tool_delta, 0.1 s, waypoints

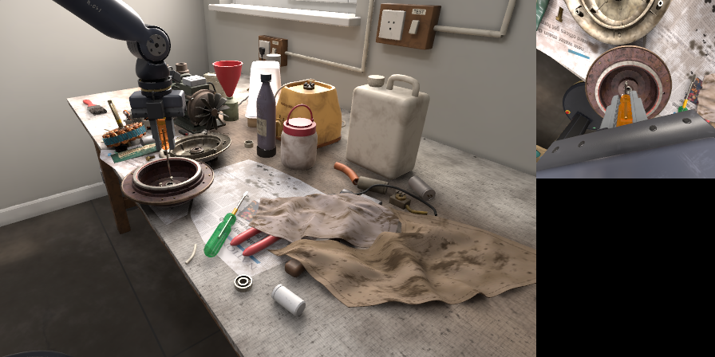R -243 330 749, 0 100 0, 100 0 7, 19. Base. Camera 461, 0 49 87, 100 0 0

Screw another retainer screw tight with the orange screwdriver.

R499498501500500390481 B499500500
